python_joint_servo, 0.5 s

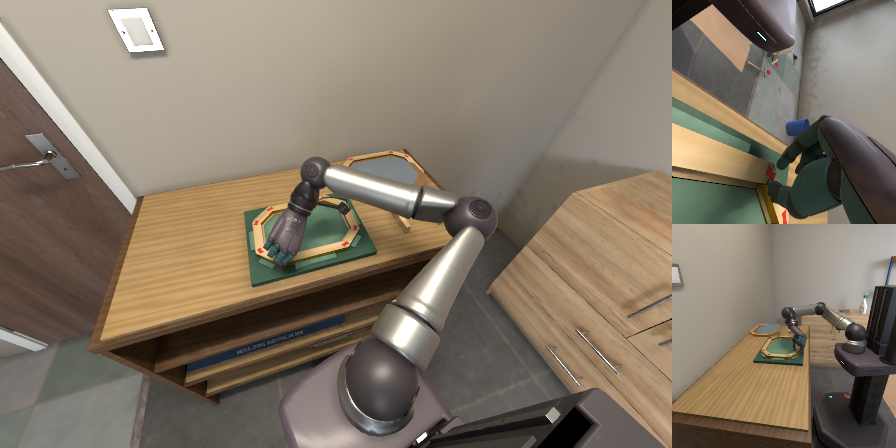R joints 67 75 99 105 -28 81 -119, 418 50 65, 28 43 -86, -84 55 0, 6, tips 15 32 124, 16 62 125, 6 43 74, -10 40 66, -21 39 60. Torso joints 536. Base. Camera 11 113 602, 59 -34 -73, -49 -87 0
arm.servo_j([1.171, 1.305, 1.727, 1.826, -0.490, 1.416, -2.086])
arm.gripper.move(0.006)
arm.move_thumb(0.015, 0.032, 0.124)
arm.move_index(0.016, 0.062, 0.125)
arm.move_middle(0.006, 0.043, 0.074)
arm.move_ring(-0.010, 0.040, 0.066)
arm.move_little(-0.021, 0.039, 0.060)
torso.move(0.536)
base.move(0.000, 0.000, 0.000)

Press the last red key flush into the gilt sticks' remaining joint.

arm.servo_j([1.179, 1.272, 1.758, 1.810, -0.501, 1.430, -2.095])
arm.move_index(0.015, 0.061, 0.125)
